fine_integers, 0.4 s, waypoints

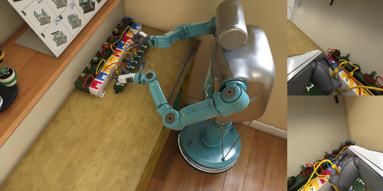R 602 -226 951, 81 20 -55, 24 -97 1, 2, tips 17 34 106, 19 57 107, 7 46 63. L 669 -51 890, 64 -69 -33, -74 -67 -3, 2, tips 18 -34 106, 19 -58 107, 6 -45 62. Base. Camera 424 917 2035, 5 -58 -81, -100 -9 0
60155,-22638,95122,-26568,-3356,-14314,210,1706,3427,10607,1854,5715,10727,657,4559,6263,66945,-5127,89043,20464,-9361,14756,193,1781,-3442,10631,1852,-5755,10681,632,-4516,6210,0,0,0

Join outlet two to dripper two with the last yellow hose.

60154,-22649,95129,-26565,-3351,-14312,0,1771,4195,10257,1958,4855,10255,659,4557,6273,64941,-6922,85948,20604,-9481,14631,0,1809,-4117,10370,2012,-4957,10179,634,-4445,6270,-3,6,-1
